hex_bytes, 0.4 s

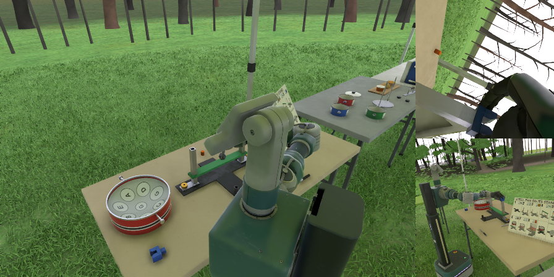R 158 600 1092, 80 19 57, -57 -5 82, 31, tips 7 22 124, 21 67 125, 9 68 125, -10 43 55, -22 42 50. Base. Camera 822, -1 52 85, 100 1 0

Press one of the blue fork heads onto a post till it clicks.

72E8277DA81A811792D457EB8007FE8078107FF8008008008008008008008008007FF802803
